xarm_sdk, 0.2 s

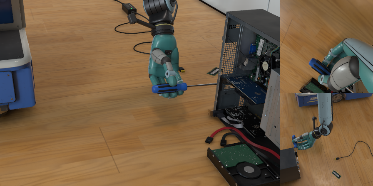R 436 619 97, 97 -1 -23, -23 -12 -97, 18, tips 19 38 148, 27 75 149, 5 73 149, -15 71 144, -33 70 130. Camera 1283 236 573, -83 29 -47, 32 95 3
arm.set_servo_cartesian([435.7, 619.1, 97.2, -103.4, -6.7, -88.9])
arm.set_gripper_position(133)
arm.move_thumb(18.8, 38.2, 147.9)
arm.move_index(26.7, 74.6, 149.3)
arm.move_middle(4.7, 73.2, 149.3)
arm.move_ring(-14.8, 70.9, 144.4)
arm.move_little(-32.6, 70.2, 129.9)

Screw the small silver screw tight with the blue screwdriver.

arm.set_servo_cartesian([435.2, 621.5, 84.2, -102.5, -1.4, -88.9])
arm.set_gripper_position(21)
arm.move_thumb(15.8, 56.9, 141.4)
arm.move_index(25.2, 63.4, 145.9)
arm.move_middle(4.9, 67.8, 147.2)
arm.move_ring(-14.4, 67.8, 143.5)
